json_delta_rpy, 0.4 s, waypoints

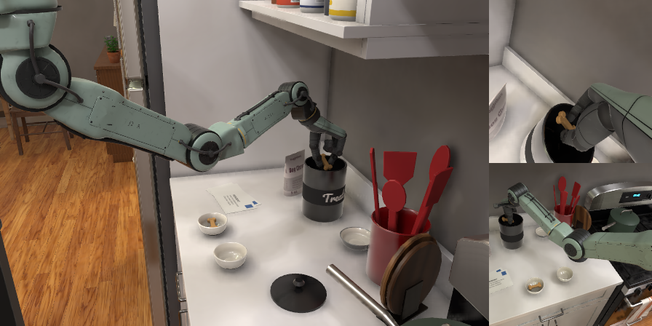R 796 367 179, 3 1 -100, 99 11 3, 9, tips 20 37 149, 21 76 150, 8 54 76, -14 52 68. Camera 283 -801 707, 20 90 -39, 98 -21 0

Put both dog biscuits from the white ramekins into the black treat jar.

{"arm": {"position": {"x": -1.6, "y": -0.5, "z": -78.1}, "rotation": {"roll": -0.2, "pitch": 1.6, "yaw": 0.0}, "grip": 0.00, "thumb": {"thumb_x": 1.8, "thumb_y": 19.1, "thumb_z": -6.0}, "index": {"index_x": 2.8, "index_y": -18.1, "index_z": -6.0}, "middle": {"middle_x": 0.0, "middle_y": 0.5, "middle_z": 0.5}, "ring": {"ring_x": 0.0, "ring_y": 0.1, "ring_z": 0.0}}}
